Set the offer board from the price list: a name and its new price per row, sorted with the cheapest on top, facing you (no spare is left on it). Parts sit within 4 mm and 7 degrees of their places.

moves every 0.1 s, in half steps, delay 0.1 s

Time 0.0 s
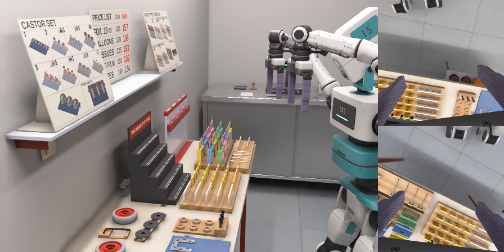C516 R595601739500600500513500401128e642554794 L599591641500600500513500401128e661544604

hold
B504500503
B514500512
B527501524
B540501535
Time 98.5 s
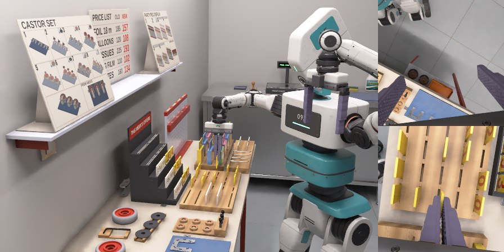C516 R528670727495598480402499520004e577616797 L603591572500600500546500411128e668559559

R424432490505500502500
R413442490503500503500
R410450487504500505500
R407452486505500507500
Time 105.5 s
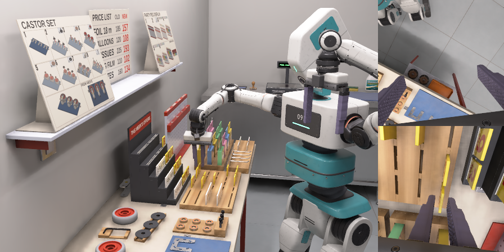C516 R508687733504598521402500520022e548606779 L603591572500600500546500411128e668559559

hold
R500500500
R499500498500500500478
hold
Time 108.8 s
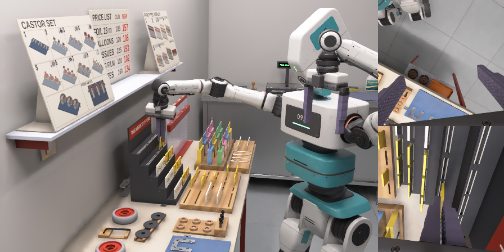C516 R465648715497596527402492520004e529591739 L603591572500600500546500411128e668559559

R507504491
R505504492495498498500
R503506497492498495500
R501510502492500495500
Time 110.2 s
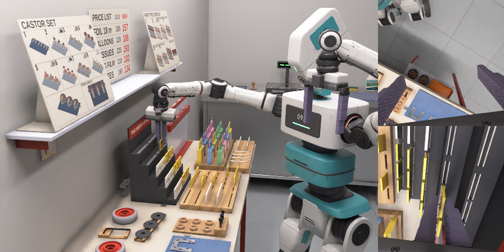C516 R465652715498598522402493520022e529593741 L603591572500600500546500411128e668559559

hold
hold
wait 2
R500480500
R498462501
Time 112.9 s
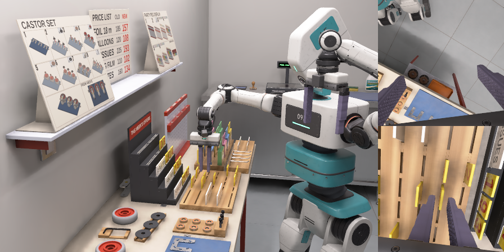C516 R514680703500600500402500520022e542605772 L603591572500600500546500411128e668559559

R498518501
R499536503498500501500
R501538502e499506498
R500528500e499500498
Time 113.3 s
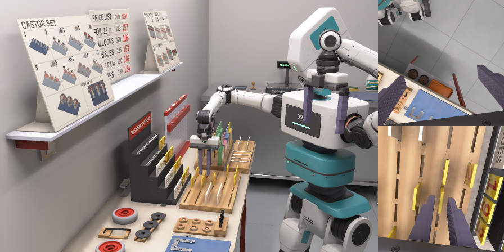C516 R514686704500600500402500520022e542606772 L603591572500600500546500411128e668559559

R499514498
R500504500
hold
R501500502500500500478
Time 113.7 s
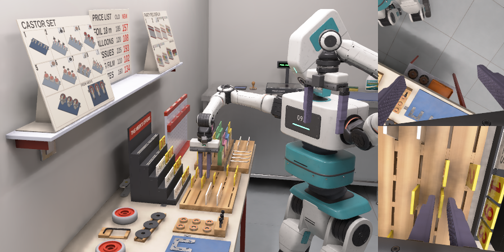C516 R514688703500600500402500520022e542606772 L603591572500600500546500411128e668560560

hold
R500500500
hold
hold
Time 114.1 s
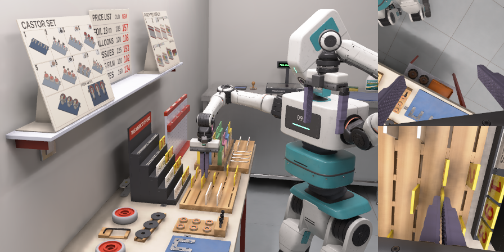C516 R514688703500600500402500520004e542606772 L603591572500600500546500411128e668560560

hold
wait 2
R500476500 Le504494505
R498450501
R494424500
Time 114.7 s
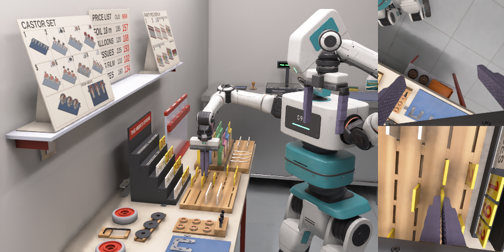C516 R514683704499600499402500520004e542605773 L603591572500600500546500411128e668559560

R485410501502500499500
R465408498503500501500
R445414495505500502500
R429424493506502504500
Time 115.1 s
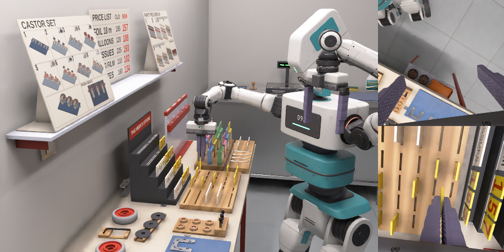C516 R506663703499600501402499520004e541599770 L603591572500600500546500411128e668559560

R419434490505502507500e475466452
R413438490505500507500e475466445
R410442489505500507500e475468439
R407448490505500507500e479472438
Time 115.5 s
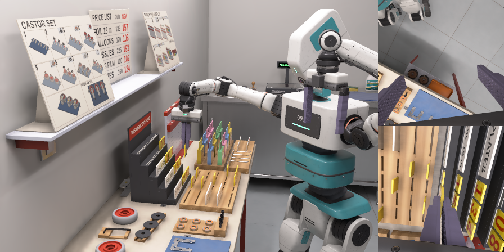C516 R488649701496600504402495521004e535592758 L603591572500600500546500411128e668559560

R404456495
R404476506502500506500
R409498515
R434518516
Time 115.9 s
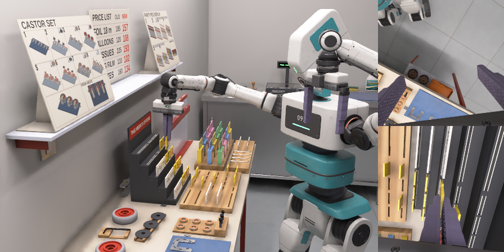C516 R468643702494600506402493521004e531590743 L603591572500600500546500411128e668559560

R459526515
R480520510
hold
hold
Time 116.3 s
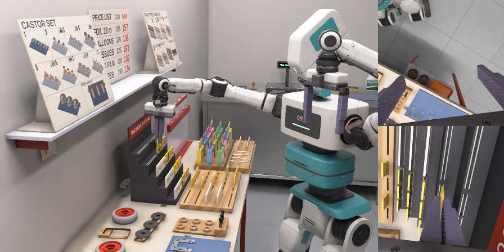C516 R462646704493600506402492520004e529591740 L603591572500600500546500411128e668559560

hold
R501510502502500499500
R501518502
R505514496
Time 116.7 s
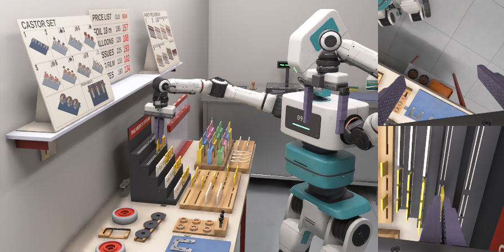C516 R462648704493600507402492520004e529592740 L603591572500600500546500411128e668559560

R507506491
R506504493497498499500
R503506497492498495500
R501510502490500495500
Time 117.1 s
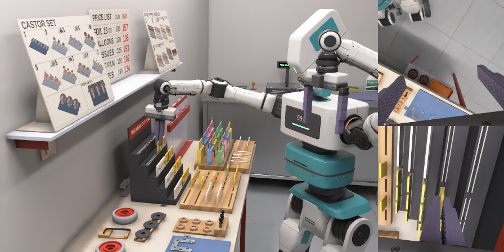C516 R463649703492600505402492520004e529593741 L603591572500600500546500411128e668559560

R500512504492500496500
R500510504
R499508503
hold
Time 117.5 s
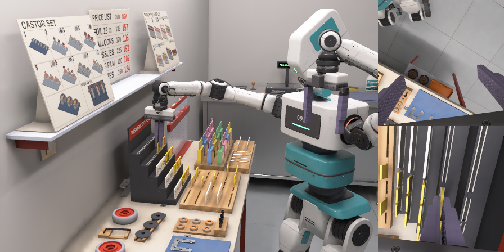C516 R462651704494600501402494520004e529594743 L603591572500600500546500411128e668559560

hold
R500502500
hold
R500502500500500500518
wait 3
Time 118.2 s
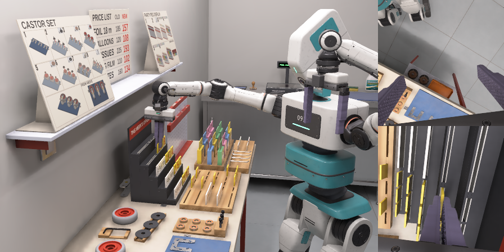C516 R462652704494600502402494520012e529594743 L603591572500600500546500411128e668559560

hold
hold
hold
hold
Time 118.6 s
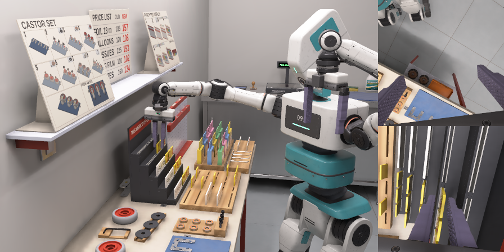C516 R462652704494600502402494520022e529594743 L603591572500600500546500411128e668559560

hold
hold
R500482500
R498464501
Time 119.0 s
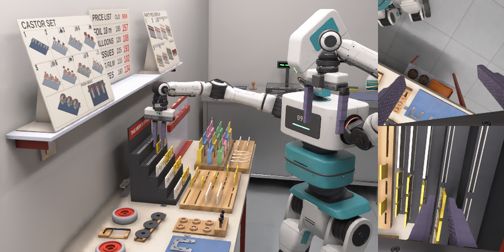C516 R462649704494600501402494520022e529594742 L603591572500600500546500411128e668559560

R498460501
R503468497
R523484487498500501500
R546500474
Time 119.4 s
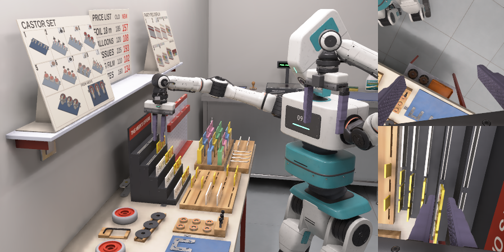C516 R465644702494600501402494520022e530591743 L603591572500600500546500411128e668559560

R564514461496500500500
R575526450495500498500
R578534447493500498500e511506534
R578536447491500499500
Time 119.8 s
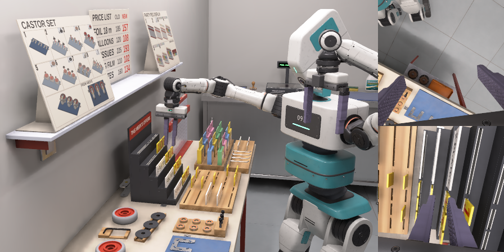C516 R480649693493600498402494520022e532592751 L603591572500600500546500411128e668559560

R578538447490500497500
R578540447490500495500
R576540446490500497500
R574542447490498497500
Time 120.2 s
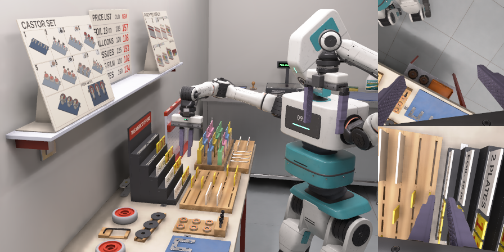C516 R497657681494599491402496521022e533595755 L603591572500600500546500411128e668559560

R575544448490498497500
R575544448490500497500
R573546449491500499500e494508489
R571550450491500499500e493508486
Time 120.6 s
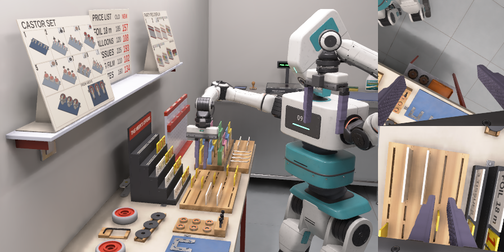C516 R513667669495599485402498520022e532598753 L603591572500600500546500411128e668559560

R568550453493500498500e490512478
R561550458495500498500e488514473
R548542467495500498500
R532532477
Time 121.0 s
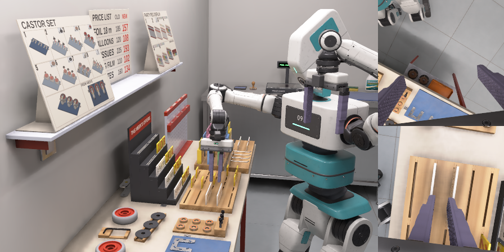C516 R526678660495598480402500521022e530601748 L603591572500600500546500411128e668559560

R517518489
hold
hold
hold
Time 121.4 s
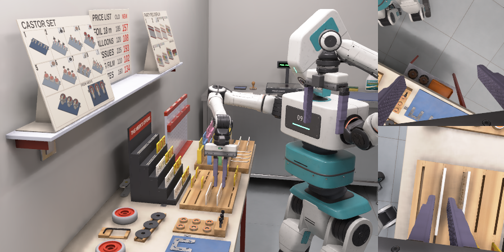C516 R528680659496598480402500521022e529602747 L603591572500600500546500411128e668559560

R500518500
R500538500500498500500
R500540500
R500530500
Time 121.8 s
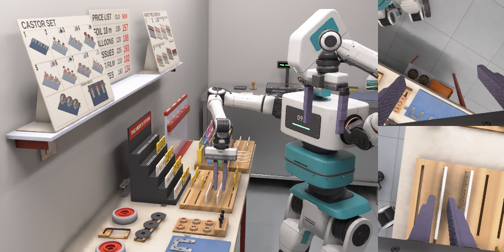C516 R528686659496598480402500520022e529605746 L603591572500600500546500411128e668559560

R500516500
hold
hold
R500500500500500500478
hold
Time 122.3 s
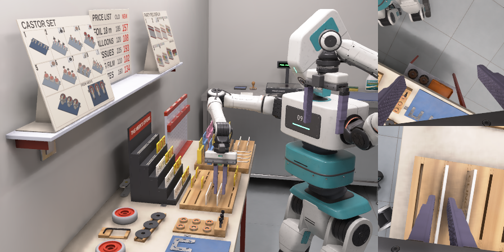C516 R528688659496598480402500520022e528606746 L603591572500600500546500411128e668559560

hold
hold
hold
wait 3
R500478500
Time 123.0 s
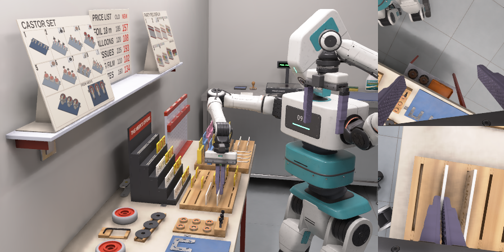C516 R528688659496598480402500520004e528606746 L603591572500600500546500411128e668559560

R498452501
R494428500
R486414503e508462510
R465414509501502502500e510460509
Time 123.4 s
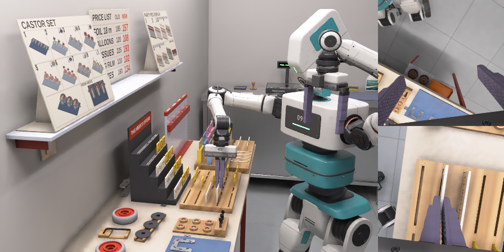C516 R527676659496598480402500520004e530600748 L603591572500600500546500411128e668559560

R444422515501500504500
R429436520503500503500
R419448524503500503500
R413456524503500503500
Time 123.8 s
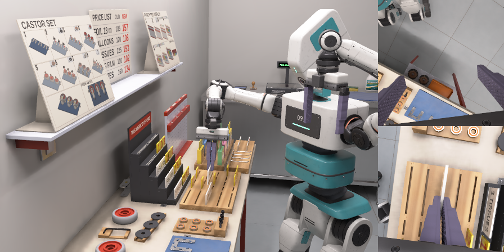C516 R514660663494598481402498520004e531595750 L603591572500600500546500411128e668559560

R411460525504500505500
R409462526
R407462526502500506500
R409464526502502506500
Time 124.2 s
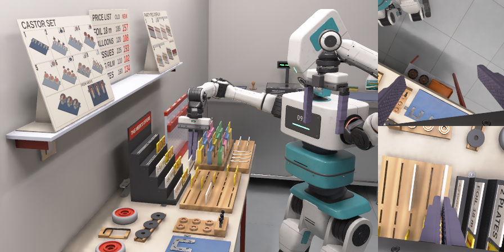C516 R494651669492598483402496520004e531593747 L603591572500600500546500411128e668559560

R409464526502502506500
R407468524502500506500
R405474525502500506500
R407488526
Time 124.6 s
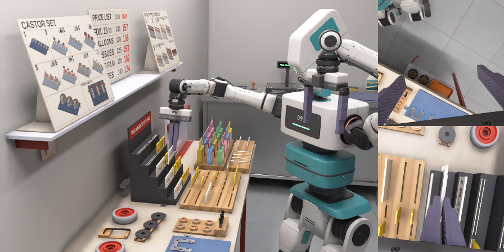C516 R474643674490598484402493520004e529592739 L603591572500600500546500411128e668559560

R416502525
R439518519
R464524511
R483518506
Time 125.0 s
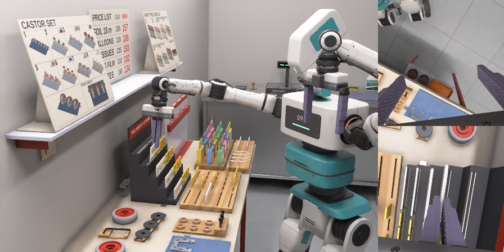C516 R459645679489598484402492520004e527594730 L603591572500600500546500411128e668559560

R494506502
hold
hold
hold
hold
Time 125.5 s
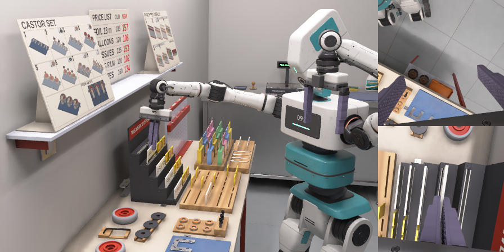C516 R457646680488598484402491520004e527594730 L603591572500600500546500411128e668559560

hold
R499500498
hold
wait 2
R503508501
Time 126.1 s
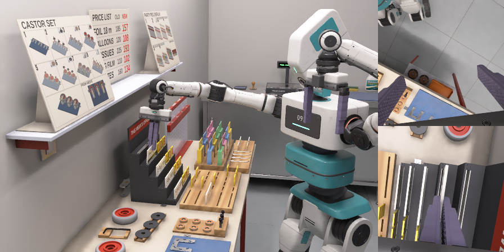C516 R457646679488598484402491520004e527594730 L603591572500600500546500411128e668559560

R503516501502500499500
R505512496
R507506489500498500500
R505504492497498497500
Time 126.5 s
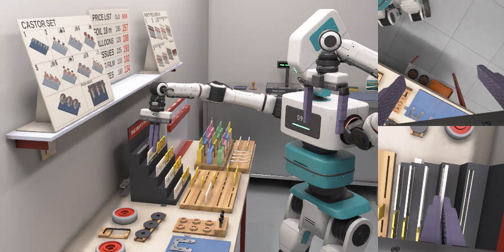C516 R458648679488598486402491520004e527595731 L603591572500600500546500411128e668559560

R503508497493498494500
R500512500493498494500
R499512503495500498500
R501510502496500500500
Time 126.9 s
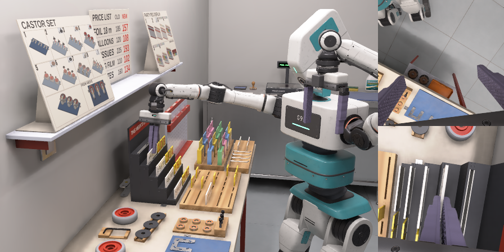C516 R457650679490598482402494520004e527596731 L603591572500600500546500411128e668559560

R501508502
hold
hold
hold
R500502500500500500518
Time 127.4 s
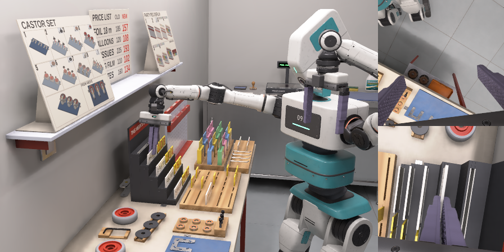C516 R457651680490598481402494520004e527597732 L603591572500600500546500411128e668559560

hold
hold
hold
hold
hold
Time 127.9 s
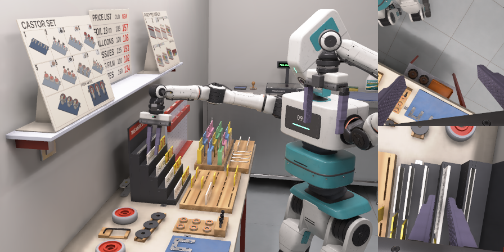C516 R457652680490598481402494520022e527597732 L603591572500600500546500411128e668559560

hold
hold
R500480500
R500462500
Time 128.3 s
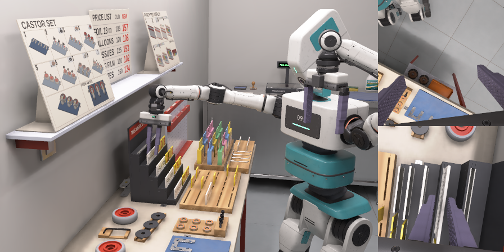C516 R457650680490598481402494520022e527596732 L603591572500600500546500411128e668559560

R500458500
R503466501
R526486505502500499500e506484528
R551510511504500499500
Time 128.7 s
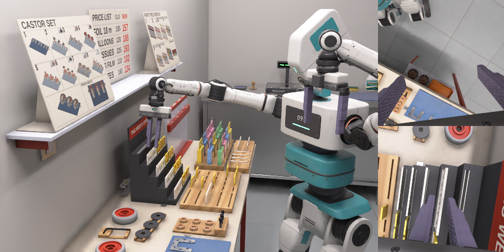C516 R459643680490598481402494520022e528593733 L603592572500600500546500411128e668559560

R571536518507500495500
R579554524509500495500
R582566525511500494500
R583570527512500491500
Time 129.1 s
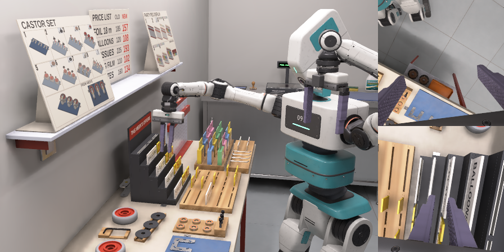C516 R476654685492599488402495520022e531595749 L603591572500600500546500411128e668559560

R578572526514502491500
R574574526514502491500
R570576523512500491500
R563572519508500493500
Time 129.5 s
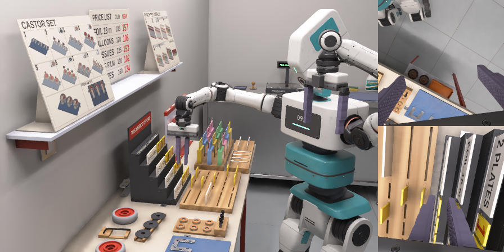C516 R493670690498600497402498520022e533601756 L603591572500600500546500411128e668559560

R547562517505500496500e507512519
R531546510503500497500
R517522504
R505508502
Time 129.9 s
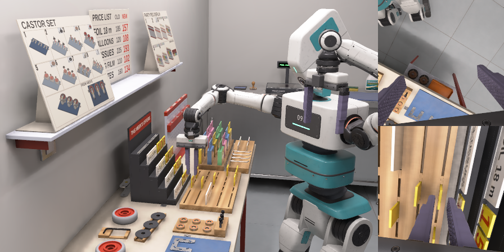C516 R500680692500600500402500520022e534603759 L603591572500600500546500411128e668559560

hold
hold
R499516498
R499534498
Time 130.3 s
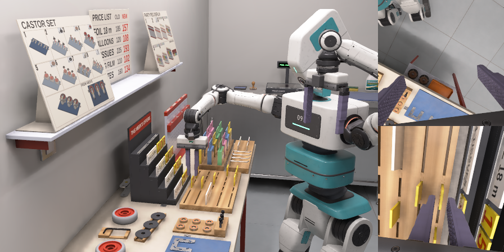C516 R500682692500600500402500520022e534603759 L603591572500600500546500411128e668559560

R500538500
R501528502
R500516500
hold
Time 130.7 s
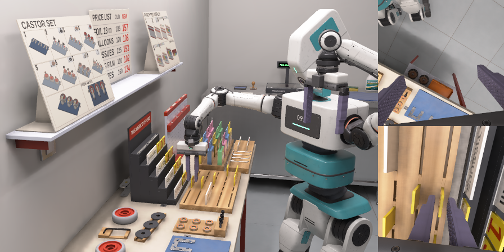C516 R500688692500600500402500520022e533606758 L603591572500600500546500411128e668559560

hold
R500498500500500500478
hold
hold
hold
